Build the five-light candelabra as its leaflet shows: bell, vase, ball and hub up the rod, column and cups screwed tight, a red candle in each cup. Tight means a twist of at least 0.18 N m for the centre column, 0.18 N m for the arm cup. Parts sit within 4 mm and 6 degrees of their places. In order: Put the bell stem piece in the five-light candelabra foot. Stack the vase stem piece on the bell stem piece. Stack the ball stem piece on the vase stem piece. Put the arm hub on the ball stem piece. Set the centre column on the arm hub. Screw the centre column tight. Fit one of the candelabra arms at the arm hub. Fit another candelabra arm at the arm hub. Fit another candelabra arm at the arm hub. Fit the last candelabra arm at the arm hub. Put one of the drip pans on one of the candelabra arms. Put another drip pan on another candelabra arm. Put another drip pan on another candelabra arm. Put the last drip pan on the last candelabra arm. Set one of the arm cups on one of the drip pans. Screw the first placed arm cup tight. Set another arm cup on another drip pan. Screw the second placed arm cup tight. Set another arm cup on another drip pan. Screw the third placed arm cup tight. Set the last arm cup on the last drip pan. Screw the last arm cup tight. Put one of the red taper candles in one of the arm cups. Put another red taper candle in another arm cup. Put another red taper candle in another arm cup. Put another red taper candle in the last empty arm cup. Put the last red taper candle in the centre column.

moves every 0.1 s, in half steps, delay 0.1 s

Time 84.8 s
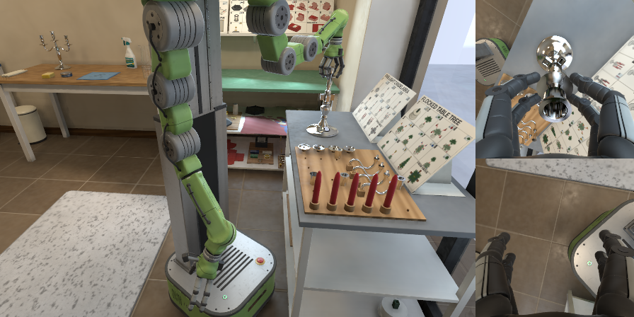C530 R465722406462592487485508599126t518426647i518574647m482574647r482426647e457601443 L618591614500600500586500551043t519529646i518471646m482471646r482529646e568549559

L498498498500388500500t500504500r500504500
L498496498500386498500
L498496500500386498500t500501500m500498500e498484498
L498496500500386500500e500492502
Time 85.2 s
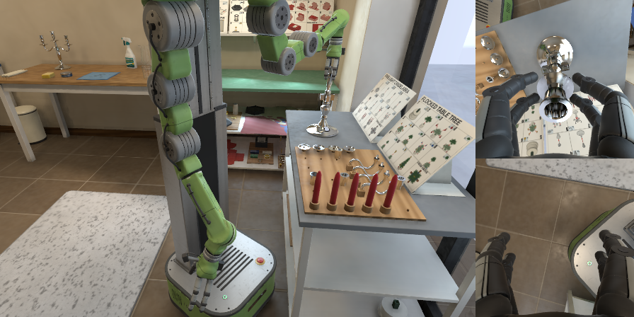C530 R465722406462592487485508599126t518426647i518574647m482574647r482426647e457601443 L618591613500600500527500596050t519533646i518467646m482468646r482533646e567545557

L498496500498386500500e502496502
L498498498498386500500e500498502
L498500498500386500500t500501501e500500500
L498498498500388500500e500500500
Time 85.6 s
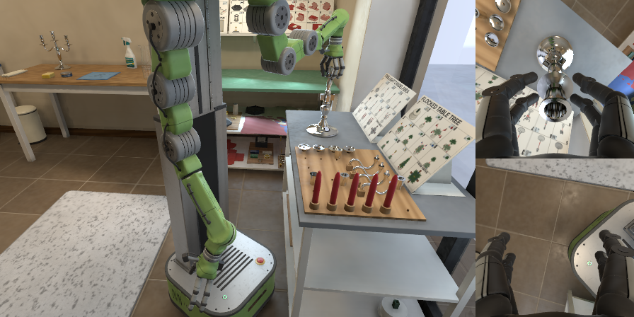C530 R465722406462592487485508599126t518426647i518574647m482574647r482426647e457601443 L618590614500600500448500585050t519533646i518467646m482467646r482533646e567543558

L498498498500386500500i500499501e500502502
L498496500500386500500
L498498500498386498500e500496502
L498496500500386498500e500504502
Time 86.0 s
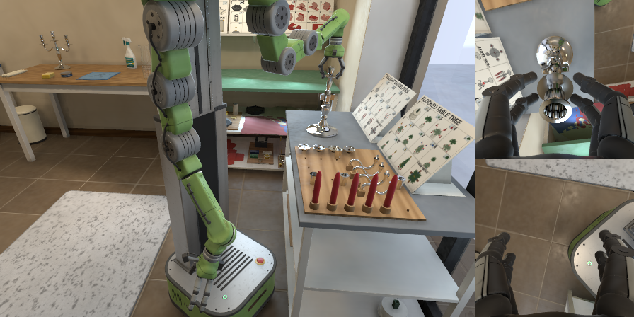C530 R465722406462592487485508599126t518426647i518574647m482574647r482426647e457601443 L618590613500600500402500520052t519534647i518466647m482467646r482533646e567543557

L498498498500388500500e500506502
L498498498500388500500e500498500
L498498498498386500500e500498500
L498498498498386498500e500502502
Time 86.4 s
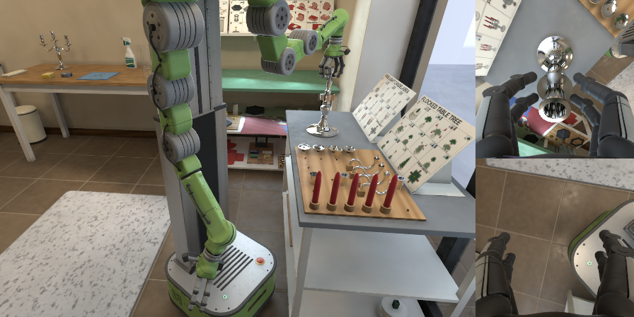C530 R465722406462592487485508599126t518426647i518574647m482574647r482426647e456602443 L618590614500600500418500442053t519534647i518466647m482467646r482533646e567543557

L498498500500386500500e500502500
L496498500500386500500e500500500
L498498498500386500500e500500500
L498498498500386500500t499497500i500503500m500502501r500498501e500500500
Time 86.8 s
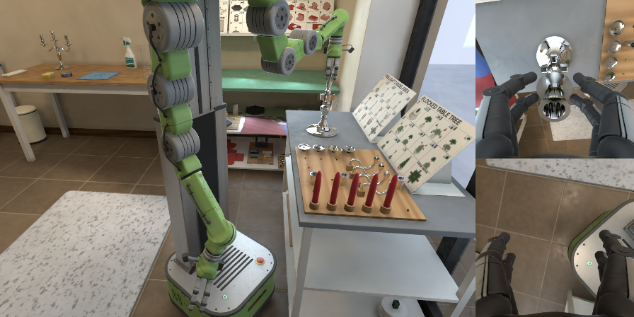C530 R465722406462592487485508599126t518426647i518574647m482574647r482426647e456602443 L618590614500600500486500401053t519534647i518466647m482467646r482533646e567543558

L498498498500388500500t499494500i500506500m500504501r500496501e500500500
L498496498500398498500r500495500
L498498498500454500500t500494500i500506500m500505500r500494500
L498498500500520500500t500495500i500501500m500502500r500494500
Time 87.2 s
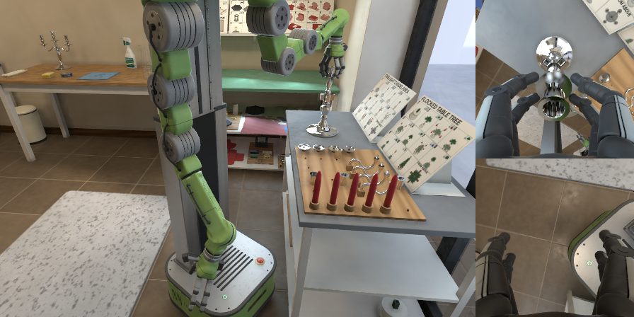C530 R465722406462592487485508599126t518426647i518574647m482574647r482426647e457602443 L618590614500600500561500421044t518530647i518470647m482469647r482530647e567542557

L498498498500572500500t500494498i500508498m500509498r500493498
L498498498500600500500t500490496i500517495m500516495r500486495
L498498500502612500500t500486495i500523492m500522493r500480493
L498498500502614498500i500522493r500482494
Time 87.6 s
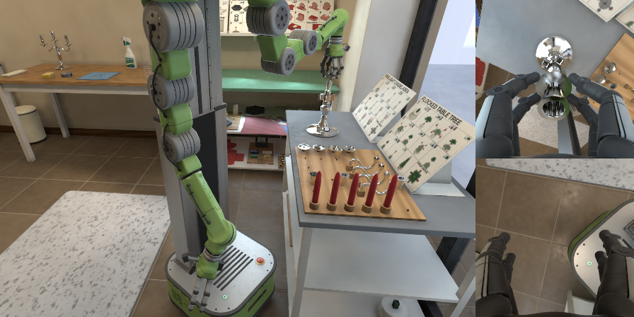C530 R465722406462592487485508599126t518426647i518574647m482574647r482426647e457602443 L618590613500600500527500404040t518527646i518471647m482471647r482527646e567544558

L498496498500614500500i500520494r500481494
L498496498500614500500
L500496498500612500500
L500496498502612500500e502504502
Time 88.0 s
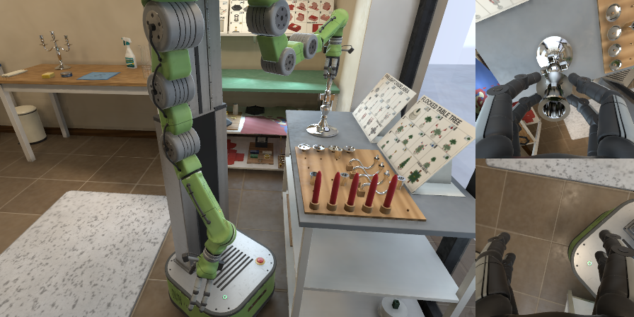C530 R465722406462592487485508599126t518426647i518574647m482574647r482426647e457602443 L618590614500600500448500415039t519527646i518472646m482472646r482527646e568548558

L500498498502614500500e502496500
L500498498500614500500
L500496498500614500500e502500502
L500496498500614500500e500498500
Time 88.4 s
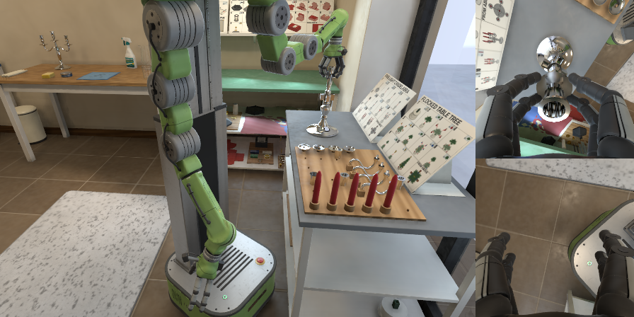C530 R465722406462592487485508599126t518426647i518574647m482574647r482426647e457601443 L618590614500600500402500479039t519527646i518472646m482472646r482527646e568548559

L500498498502614500500e500498498
Re496504504 L500498496502614500500e500496498
L498496496500614500500
L498498498500614500500e502504502
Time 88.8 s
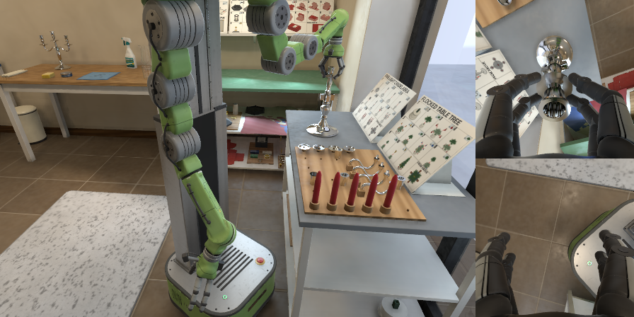C530 R465722406463592487485508599126t518426647i518574647m482574647r482426647e457601443 L618590614500600500418500558038t519527646i518473646m482472646r482527646e568548558

L500498498500614500500e500502500
L498496496500612500500
L498498496500614500500e500504500
L498498498500614500500e498500498
